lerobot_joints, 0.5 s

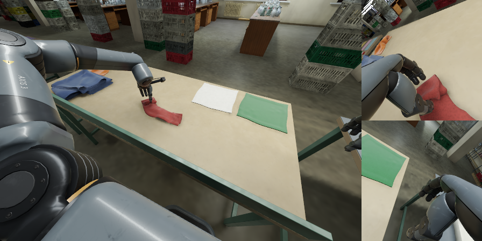R joints 108 108 -102 111 -98 62 -133, 529 -365 1000, 0 0 -100, 94 -33 0, 70, tips 17 4 123, 27 90 125, 6 90 124, -16 90 121. L joints 101 87 -119 88 -109 54 -100, 594 455 862, 0 1 -100, -67 -75 -1, 46, tips 17 -16 123, 26 -78 125, 6 -78 125, -15 -78 121. Torso joints 561. Base. Head 24 48. Camera 122 32 1314, 61 27 -74, 41 -91 0
{"right_j1.pos": 107.6, "right_j2.pos": 107.8, "right_j3.pos": -102.1, "right_j4.pos": 110.5, "right_j5.pos": -98.2, "right_j6.pos": 62.0, "right_j7.pos": -133.1, "right_grip.pos": 73, "right_thumb_x.pos": 16.9, "right_thumb_y.pos": 3.6, "right_thumb_z.pos": 123.2, "right_index_x.pos": 27.5, "right_index_y.pos": 89.7, "right_index_z.pos": 124.6, "right_middle_x.pos": 5.6, "right_middle_y.pos": 90.1, "right_middle_z.pos": 124.2, "right_ring_x.pos": -16.5, "right_ring_y.pos": 90.3, "right_ring_z.pos": 121.2, "left_j1.pos": 100.8, "left_j2.pos": 86.5, "left_j3.pos": -118.8, "left_j4.pos": 88.4, "left_j5.pos": -108.6, "left_j6.pos": 53.7, "left_j7.pos": -99.8, "left_grip.pos": 48, "left_thumb_x.pos": 17.3, "left_thumb_y.pos": -15.6, "left_thumb_z.pos": 123.4, "left_index_x.pos": 26.4, "left_index_y.pos": -78.0, "left_index_z.pos": 124.6, "left_middle_x.pos": 5.6, "left_middle_y.pos": -78.3, "left_middle_z.pos": 124.6, "left_ring_x.pos": -15.4, "left_ring_y.pos": -78.2, "left_ring_z.pos": 120.7, "t1.pos": 561.1, "forward.pos": 0.0, "left.pos": 0.0, "turn_left.pos": 0.0, "pan.pos": 24.1, "tilt.pos": 48.0}

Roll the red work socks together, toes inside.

{"right_j1.pos": 107.6, "right_j2.pos": 107.7, "right_j3.pos": -102.1, "right_j4.pos": 110.5, "right_j5.pos": -98.2, "right_j6.pos": 62.0, "right_j7.pos": -133.1, "right_grip.pos": 73, "right_thumb_x.pos": 17.0, "right_thumb_y.pos": 3.5, "right_thumb_z.pos": 123.2, "right_index_x.pos": 27.2, "right_index_y.pos": 90.3, "right_index_z.pos": 124.5, "right_middle_x.pos": 5.6, "right_middle_y.pos": 90.3, "right_middle_z.pos": 124.2, "right_ring_x.pos": -16.2, "right_ring_y.pos": 90.5, "right_ring_z.pos": 121.2, "left_j1.pos": 92.4, "left_j2.pos": 81.3, "left_j3.pos": -114.4, "left_j4.pos": 68.3, "left_j5.pos": -82.7, "left_j6.pos": 53.6, "left_j7.pos": -126.5, "left_grip.pos": 48, "left_thumb_x.pos": 17.2, "left_thumb_y.pos": -15.0, "left_thumb_z.pos": 123.5, "left_index_x.pos": 26.8, "left_index_y.pos": -78.6, "left_index_z.pos": 124.8, "left_middle_x.pos": 5.6, "left_middle_y.pos": -78.9, "left_middle_z.pos": 124.6, "left_ring_x.pos": -15.0, "left_ring_y.pos": -78.3, "left_ring_z.pos": 120.7, "t1.pos": 561.1, "forward.pos": 0.0, "left.pos": 0.0, "turn_left.pos": 0.0, "pan.pos": 24.2, "tilt.pos": 48.0}
